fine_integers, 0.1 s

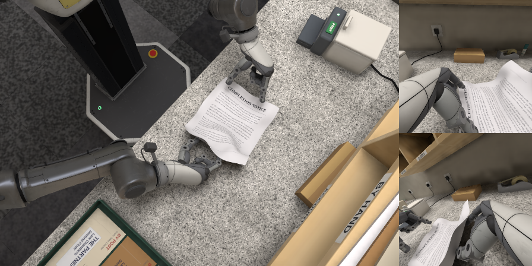R 529 -100 76, -15 81 -57, 99 15 -4, 37, tips 13 14 134, 16 87 136, 7 47 80, -11 43 71. L 502 104 65, 12 -55 -83, -97 -26 3, 64, tips 9 6 134, 16 -103 137, 7 -47 80, -11 -43 72. Camera 623 -233 953, -15 17 -97, 75 66 -1
52892,-9955,7630,-15037,-17197,-7419,3708,1259,1401,13395,1615,8736,13561,710,4722,8041,-1056,4304,7087,50242,10393,6496,21407,-16309,6305,6437,940,568,13374,1628,-10295,13682,667,-4682,8023,-1084,-4326,7151

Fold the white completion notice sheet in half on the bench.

52872,-9953,7642,-15034,-17195,-7423,3732,1275,1423,13403,1600,8725,13581,711,4724,8053,-1058,4303,7097,50143,10599,4320,21404,-16311,6324,6496,962,573,13374,1610,-10763,13522,666,-4675,8024,-1059,-4322,7105
